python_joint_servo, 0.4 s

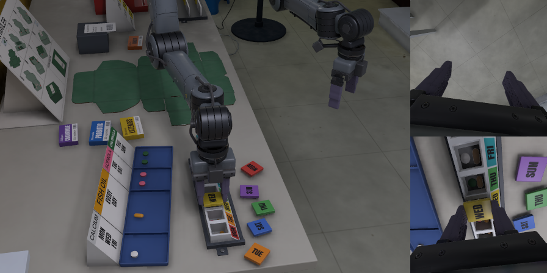R joints 6 5 31 87 13 -95 -1, 400 -493 852, 0 0 -100, 69 73 0, 45. L joints 22 -10 -35 77 22 -102 14, 493 -17 929, 0 0 -100, 0 100 0, 94. Torso joints 549. Base. Camera 925 -1210 1669, -49 64 -59, 80 61 0
right.servo_j([0.103, 0.086, 0.539, 1.527, 0.233, -1.662, -0.020])
right.gripper.move(0.045)
left.servo_j([0.388, -0.178, -0.602, 1.353, 0.380, -1.786, 0.248])
left.gripper.move(0.094)
torso.move(0.549)
base.move(0.000, 0.000, 0.000)

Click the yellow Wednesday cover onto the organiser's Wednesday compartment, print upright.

right.servo_j([0.088, 0.061, 0.550, 1.491, 0.230, -1.602, -0.026])
right.gripper.move(0.037)
left.servo_j([0.384, -0.173, -0.604, 1.361, 0.381, -1.790, 0.248])
